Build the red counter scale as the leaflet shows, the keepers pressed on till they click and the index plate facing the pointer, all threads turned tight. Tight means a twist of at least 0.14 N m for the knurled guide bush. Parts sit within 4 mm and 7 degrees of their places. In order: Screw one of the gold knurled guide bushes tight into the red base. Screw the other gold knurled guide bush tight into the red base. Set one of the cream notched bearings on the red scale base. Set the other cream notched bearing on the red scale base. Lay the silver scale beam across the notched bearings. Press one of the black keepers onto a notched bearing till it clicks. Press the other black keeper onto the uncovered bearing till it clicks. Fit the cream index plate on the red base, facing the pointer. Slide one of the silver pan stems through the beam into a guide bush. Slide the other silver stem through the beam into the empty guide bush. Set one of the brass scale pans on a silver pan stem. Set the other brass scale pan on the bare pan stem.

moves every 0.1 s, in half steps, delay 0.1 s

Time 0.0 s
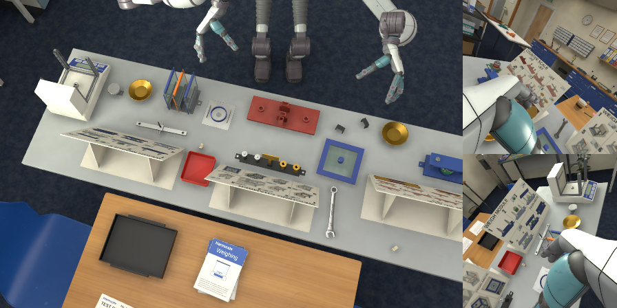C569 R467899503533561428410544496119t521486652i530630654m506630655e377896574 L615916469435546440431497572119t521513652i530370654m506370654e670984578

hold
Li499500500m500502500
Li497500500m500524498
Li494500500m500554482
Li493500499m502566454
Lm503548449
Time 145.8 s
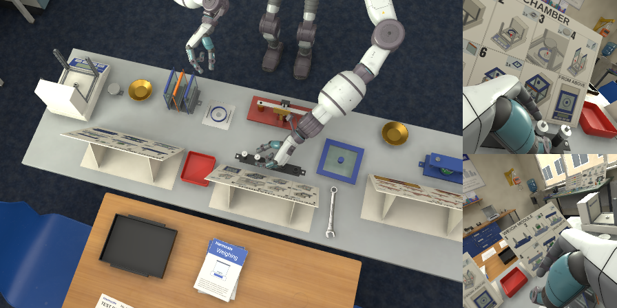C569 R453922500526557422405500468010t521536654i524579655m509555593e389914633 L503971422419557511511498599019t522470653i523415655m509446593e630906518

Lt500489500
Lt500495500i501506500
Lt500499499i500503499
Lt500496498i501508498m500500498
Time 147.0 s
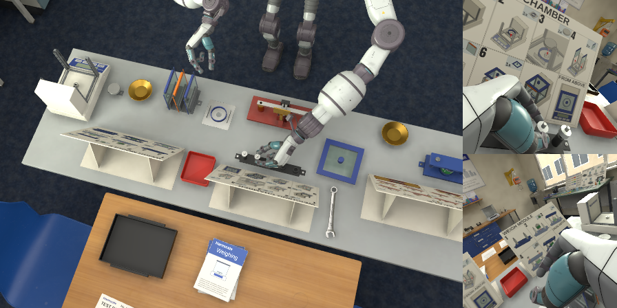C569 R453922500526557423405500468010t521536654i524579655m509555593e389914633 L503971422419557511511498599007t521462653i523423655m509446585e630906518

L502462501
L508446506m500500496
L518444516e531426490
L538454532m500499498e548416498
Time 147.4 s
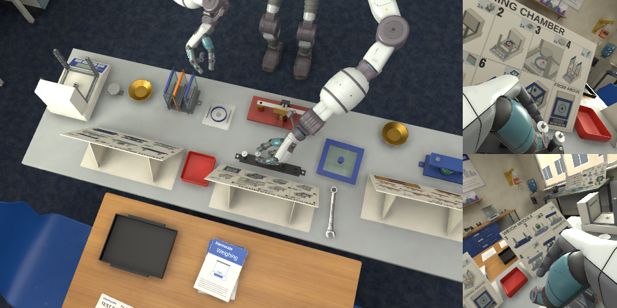C569 R453922500526557422405500468010t521536654i524579655m509555593e389914633 L505963423418557510511498599007t521462653i523423655m509446580e632899516

L555470547e570448516
L567478558m500498499e595504539
L581478572e616528558
L592474581e622512567
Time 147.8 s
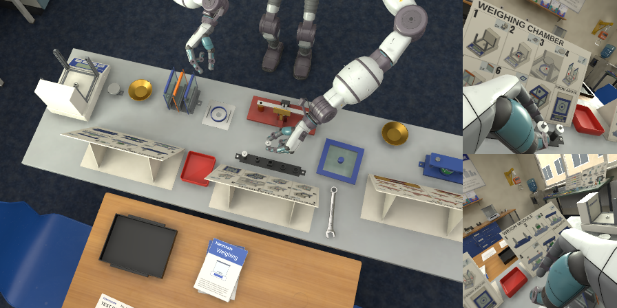C569 R453922500527557423405500468010t521536654i524579655m509555593e389914633 L517956433419557510511498599007t521462653i523423655m509445579e647889520

L594468585e614488567
L591472587e604476567
L590470584
L591472582
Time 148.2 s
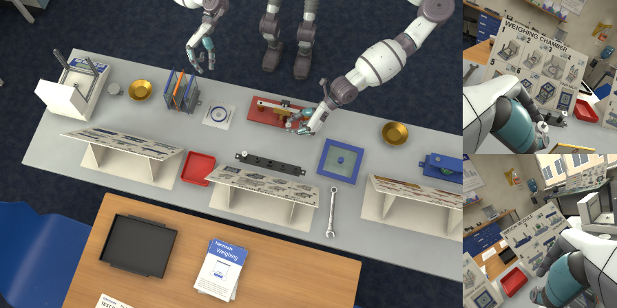C569 R453922500527557422405500468010t521536654i524579655m509555593e389914633 L538949450419557510511498599008t521462653i523423655m509444578e672891535

L587476577
L572482564
L544504541
L519520521
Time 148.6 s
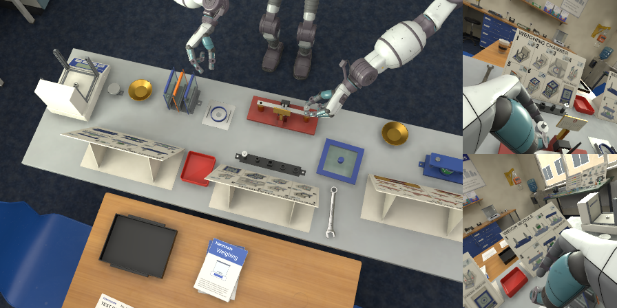C569 R454921500527557422405500468010t521536654i524579655m509555593e389914633 L556945464418557510511498599008t521462653i523423655m509444578e690885551

L504518508
hold
hold
hold
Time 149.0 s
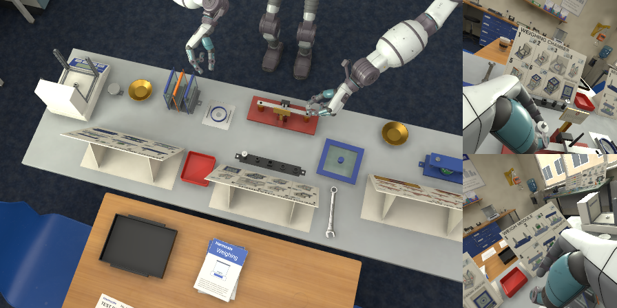C569 R453922500526557423405500468010t521536654i524579655m509555593e389914633 L557948466418557511511498599008t521462653i523423655m509444578e692885553

hold
L498500499501500498500
L498504499
L500508500
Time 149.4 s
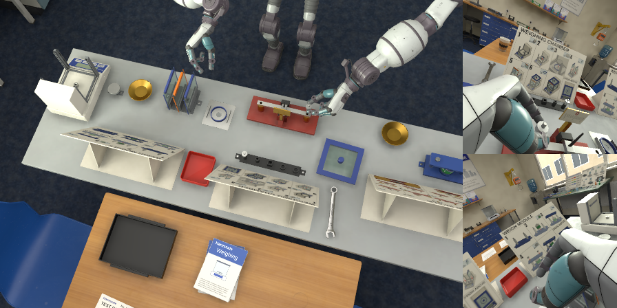C569 R453922500526557422405500468010t521536654i524579655m509555593e389914633 L557948466419557511512497599008t521462653i523423655m509444578e692884553

L500512500
L500510500
L500510500
L498512499
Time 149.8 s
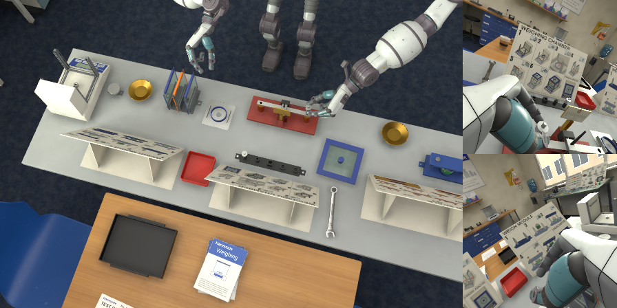C569 R453922500526557423405500468010t521536654i524579655m509555593e389914633 L557950466419557511512497599008t521462653i523423655m509444578e692885553

L498512499
L500510500
L503510500
L503510500
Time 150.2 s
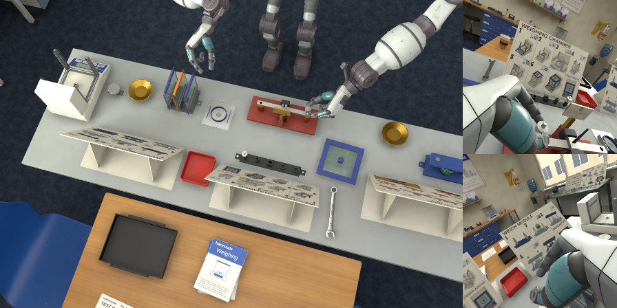C569 R453922500526557423405500468010t521536654i524579655m509555593e389914633 L557952466419557511512497599008t521462653i523423655m509444578e691887552

L500510500
L500510500
L500512500
L500512500
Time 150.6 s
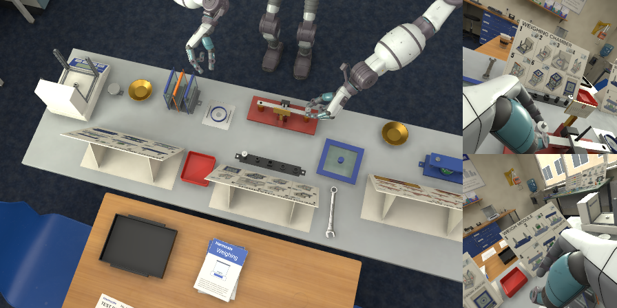C569 R453922500526557423405500468010t521536654i524579655m509555593e389914633 L557955466419557511512497599008t521462653i523423655m509444578e691888552

L500510500
L500510500
L500510500
L500510500
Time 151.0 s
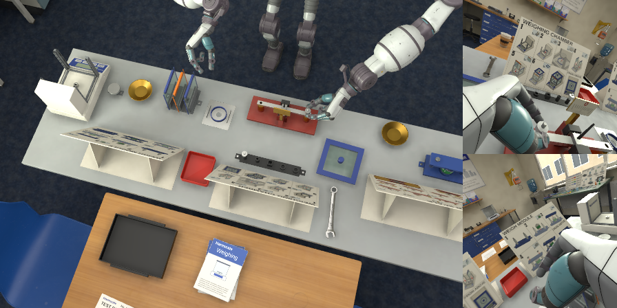C569 R453922500526557423405500468010t521536654i524579655m509555593e389914633 L557957466419557511512497599008t521462653i523423655m509444578e690889552

L500510500
L500510500
L500510500
L500510500
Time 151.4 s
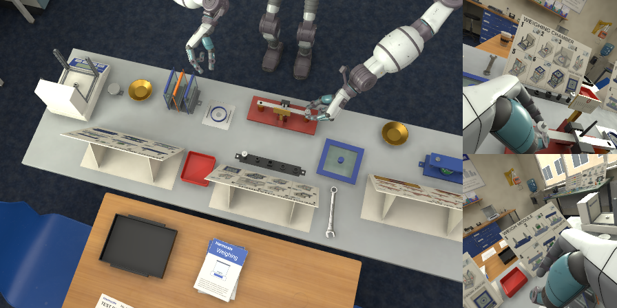C569 R453922500526557423405500468010t521536654i524579655m509555593e389914633 L557959466419557511512497599008t521462653i523423655m509444578e690890552

L500512500
L500512500
L500508500
hold
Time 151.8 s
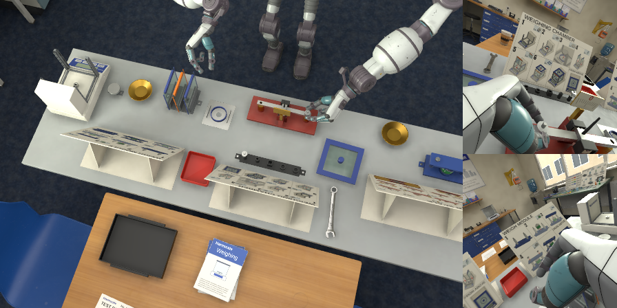C569 R453922500526557423405500468010t521536654i524579655m509555593e389914633 L557962466419557511512497599008t522462653i523423655m509444578e690892552

hold
L500502500t501493498i501508497
L500504500t500498499i500502499
L500502500t500501500i500499500
L500498500
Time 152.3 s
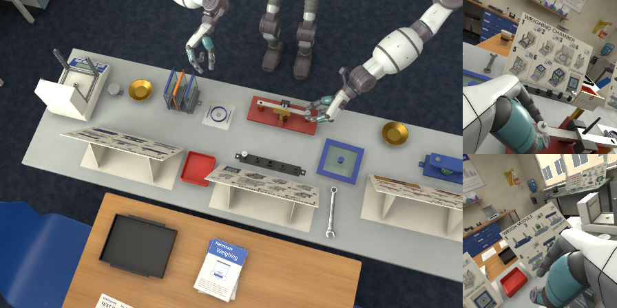C569 R453922500526557422405500468010t521536654i524579655m509555593e389914633 L557962466419557511512497599009t522462653i523423655m509444578e690892552

L500484500t500501500i500499500e503486500
L500470500t500501500i500499500e506480502
L500460500t500503500i499497500e506476502
L500466500t500507500i499493500m500500502e504478501
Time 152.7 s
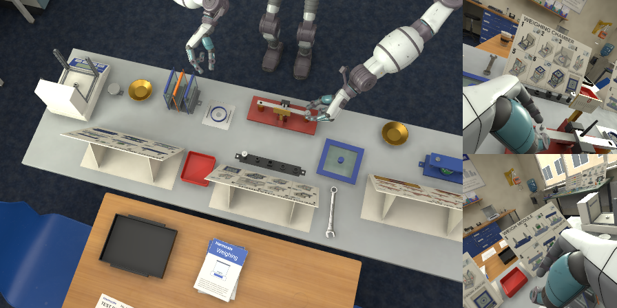C569 R453922500526557422405500468010t521536654i524579655m509555593e389914633 L557959466419557511511497599011t522464653i523421655m509444578e690890552

L500480500t500510500i499490499m500500507e503486500
L500494500e502498501
Lt500504500m500500507
Li500498500m500500507
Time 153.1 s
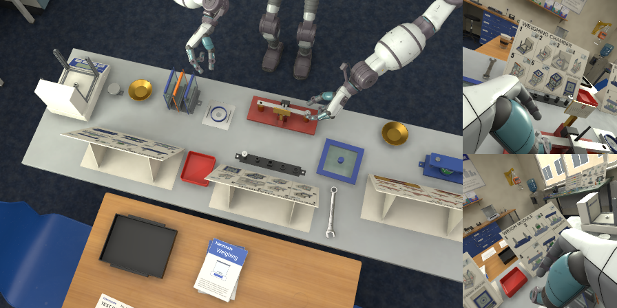C569 R453922500526557423405500468010t521536654i524579655m509555593e389914633 L557954466419558511512497599024t521473653i522412654m509444584e691887552

R501502498i499501500 Lm500501506
R508508486500498500500t500496500i499504500 Lm500501505
R516518467500496500500t500493500i499507500
R525530444500492500500t500490500i499509500
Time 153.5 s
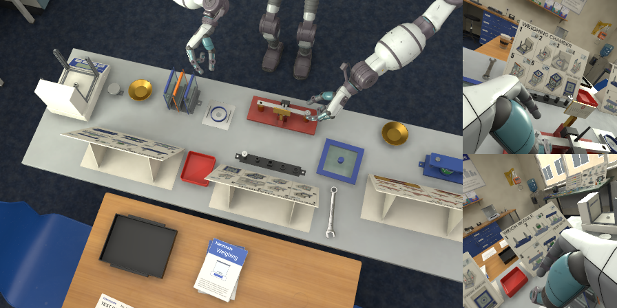C569 R454922499527557423406500467011t521536654i523581655m509555593e390915632 L557954466419557511512497599026t521474653i522410654m509445592e691887552

R532538427500490500500
R539544415500488500500e535532441
R543548408498488499500e539528435
R545550406498488499500e542528434
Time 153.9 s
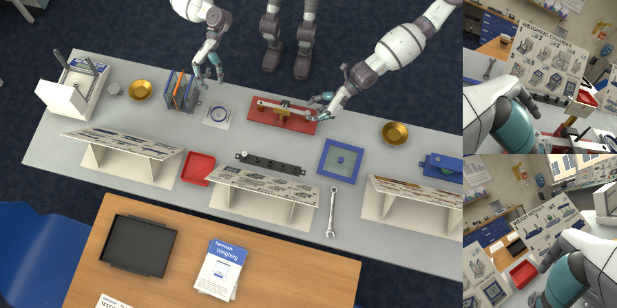C569 R461930484533558425408500460025t521526654i522589655m509555593e396922621 L557954466419557511512497599026t521474653i522410654m509446593e691887552

R546550405500486500500e546528435
R544550404501486498500e549526434
R544550404501486498500e549520434
R543550405498488499500e551518436
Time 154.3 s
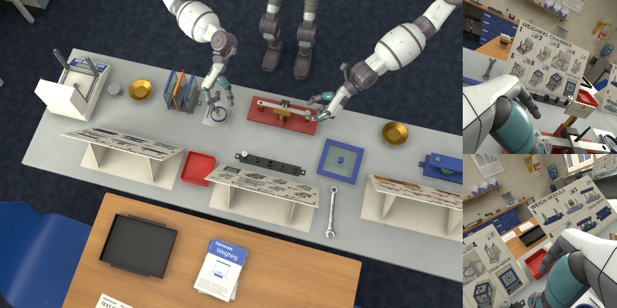C569 R471941463540558429413501451026t521526654i522589655m509555593e406928606 L557954466419557511512497599026t521474653i522410654m509446593e691887552

R545548406498488499500e555514436
R546550405500488500500e559510434
R543546405500488500500e560506433
R540548413500488500500e559504439
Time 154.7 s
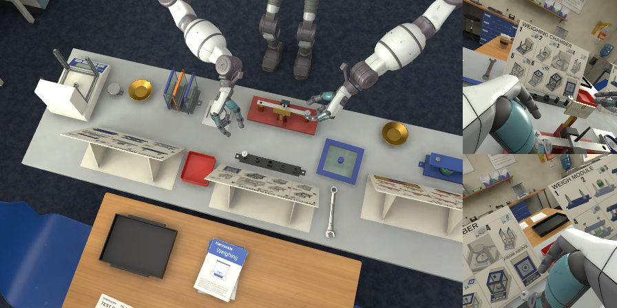C569 R481952443548557433418502443026t521526654i522589655m509555593e418930592 L557954466419557511512497599026t521474653i522410654m509446593e691887552

R533540426498490499500e554502448
R521538453498494499500e539504469
R507534480
R498520496
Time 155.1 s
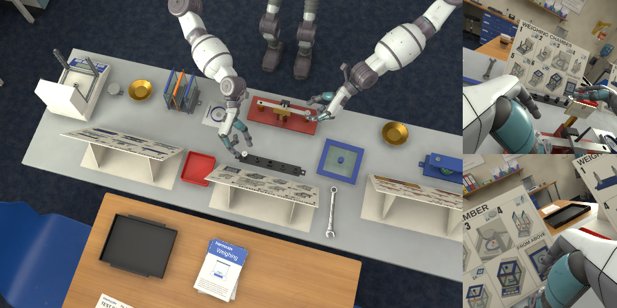C569 R489962427553557438423503437026t521526654i522589655m509555593e429931581 L557954466419557511512497599026t521474653i522410654m509446593e691887552

hold
hold
hold
R500516500t500503499i500498499
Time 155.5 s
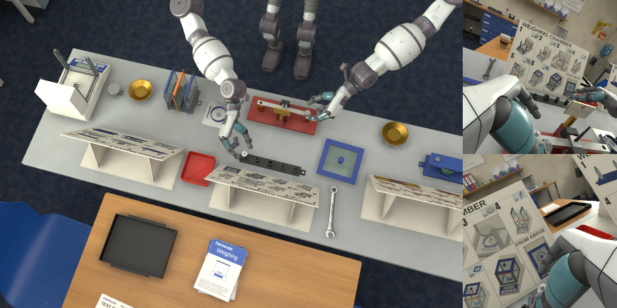C569 R488964427553557437423502437026t521526654i522589655m509555593e430932581 L557954466419557511512497599026t521474653i522410654m509446593e691887552

R500530500i500497500
R500536500i500498500
R500528500t500501500
R502516501
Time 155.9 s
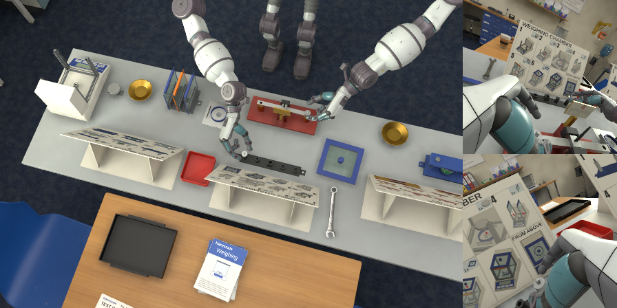C569 R489970427553557437423502437021t521529653i522587655m509555593e432935581 L557954466419557511512497599026t521474653i522410654m509446593e691887552

R500506500
R500502500
hold
hold
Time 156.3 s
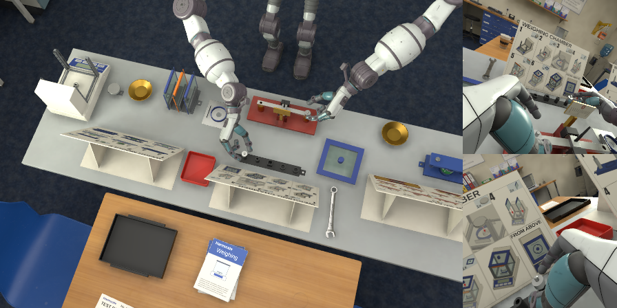C569 R489972427553557437422502437021t521529653i522587655m509555593e433936582 L557954466419557511512497599026t521474653i522410654m509446593e691887552

hold
Rt500503500i500496500
Rt500506500i501492500
Rt500509500i501490500
Rt500511500i501494500
Rt500505500i501494500
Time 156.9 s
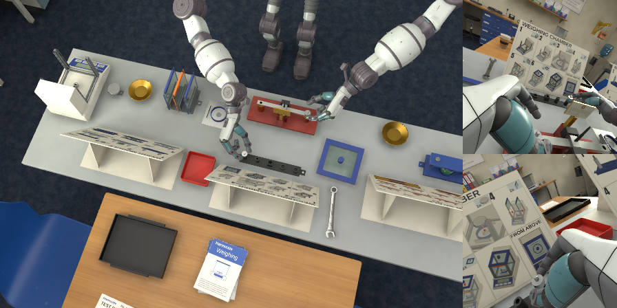C569 R489972427553557437422502437010t521536653i523579655m509555593e433936582 L557954466419557511512497599026t521474653i522410654m509446593e691887552

Rt500499500i500497499
Rt500502498i501491497m500500498
Rt501508497i502489496m500499496
Rt502511497i502489497
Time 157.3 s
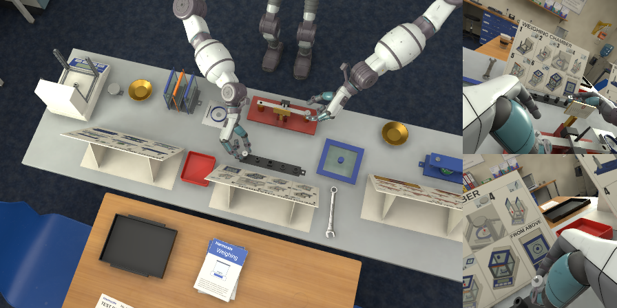C569 R489972427553557437422502437009t521536653i524576654m509555592e433936582 L557954466419557511512497599026t521474653i522410654m509446593e691887552

Rm500500496
Rm500500496
Rm500500496
Rm500500496
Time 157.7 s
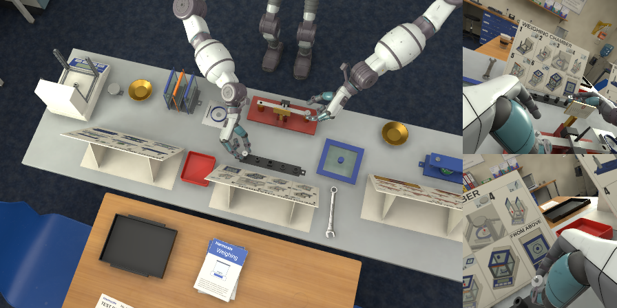C569 R489972427553557437422502437007t521537653i524576655m509554586e433936582 L557954466419557511512497599026t521474653i522410654m509446593e691887552

R500490500
R500474500m500500496e487482494
R500456503
R501446506502498501500m500500497
